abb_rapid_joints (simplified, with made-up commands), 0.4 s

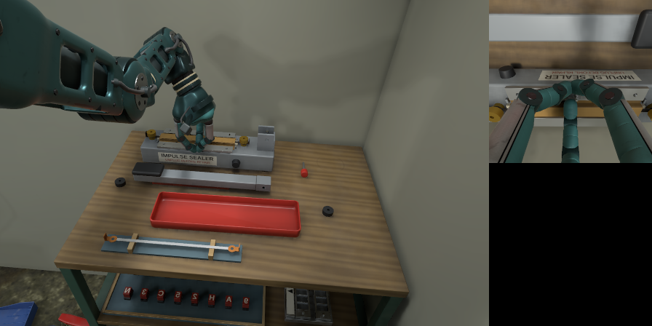R joints 5 47 43 -35 -105 -64, 590 -109 75, 7 0 -100, 56 83 4, 8, tips 0 -5 153, 6 4 154, -21 12 153. Torso joints 737. Base. Camera -88 -205 574, 78 -3 -63, 0 -100 4
MoveAbsJ [5.2,47.1,42.6,-35.4,-104.5,-64.3], v10, fine, tool0;
g_MoveTo 7.9;
Set_thumb [0.0,-5.0,152.9];
Set_index [6.5,3.7,153.6];
Set_middle [-21.0,12.1,153.1];
Set_torso [736.7];
Set_base [0.0,0.0,0.0];

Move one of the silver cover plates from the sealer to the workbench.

MoveAbsJ [5.3,46.2,50.1,-36.7,-109.8,-68.5], v80, fine, tool0;
g_MoveTo 5.4;
Set_thumb [0.0,12.7,142.6];
Set_index [-16.4,-9.2,136.5];
Set_middle [1.1,-0.9,141.0];
Set_base [-0.1,0.0,0.0];
